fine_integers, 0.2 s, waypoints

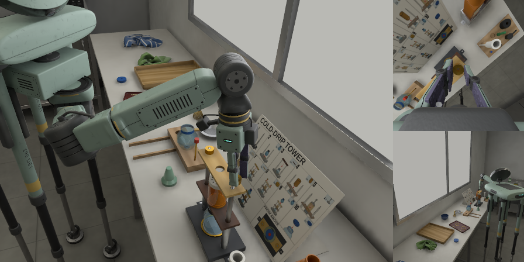R 793 -100 297, 14 0 -99, -1 -100 0, 23. Base. Camera 903 -628 785, -31 76 -57, 92 40 4
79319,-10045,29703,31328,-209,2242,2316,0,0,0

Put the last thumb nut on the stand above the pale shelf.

78644,-10015,29084,31293,-372,2261,1749,10,-1,-5
